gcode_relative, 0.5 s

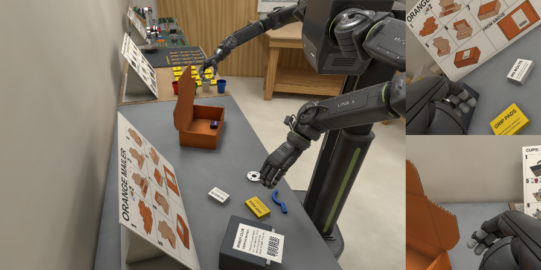R 496 -225 974, -3 71 -71, 100 4 0, 33, tips 12 17 105, 18 62 105, 3 62 105, -11 63 102, -24 65 92. L 270 402 928, 0 0 -100, -83 -56 0, 60, tips 12 -3 104, 18 -76 105, 3 -76 105, -11 -76 103, -23 -78 91. Base. Camera 428 978 1463, 7 -82 -57, -100 -8 -1

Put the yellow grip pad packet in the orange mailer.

T1 G91 G1 X0.5 Y0.2 Z-0.2 A0.0 B0.0 C0.0 S33.3
T2 G91 G1 X33.8 Y7.7 Z-81.9 A0.0 B0.0 C0.0 S60.7
